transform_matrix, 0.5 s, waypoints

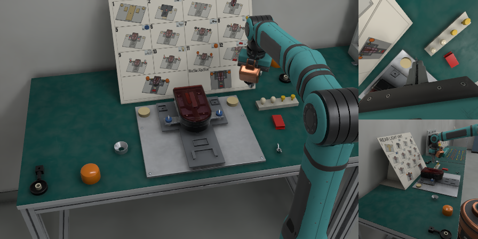R 656 -54 110, 0 -1 -100, -55 -84 0, 3. Base. Camera -447 483 1035, 71 -17 -68, -23 -97 1
matrix: 0.836 -0.548 0.002 0.656 -0.548 -0.836 -0.006 -0.054 0.005 0.004 -1.000 0.110; gripper: 0.003
base: 0.000 0.000 0.000

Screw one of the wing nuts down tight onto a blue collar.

matrix: 0.989 -0.147 -0.002 0.596 -0.147 -0.989 0.001 0.061 -0.002 -0.001 -1.000 0.109; gripper: 0.000
